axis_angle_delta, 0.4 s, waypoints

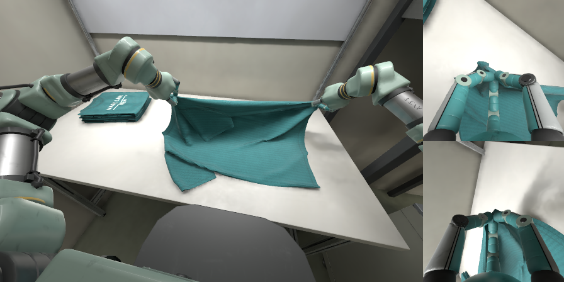R 748 -348 172, 71 0 -71, -69 21 -69, 2, tips 0 -10 143, 8 3 143, -8 4 143. L 593 262 228, 71 0 -71, 61 -50 61, 1, tips 0 10 143, 5 -3 142, -7 -4 142. Base. Camera 107 15 492, 70 14 -70, 19 -98 0

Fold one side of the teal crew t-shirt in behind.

right position: 5.0 0.5 -5.0; rotation: -0.41 -0.84 -0.35 0.4; gripper: 2.4; thumb: 0.0 2.3 -1.5; index: -2.9 -1.6 -2.5; middle: 2.9 -1.6 -2.5
left position: 1.8 -0.7 -1.6; rotation: -0.48 -0.84 -0.26 0.1; gripper: 2.4; thumb: 0.0 -2.3 -1.6; index: -2.6 1.6 -2.4; middle: 2.8 1.5 -2.5
base: 0.0 0.0 0.0
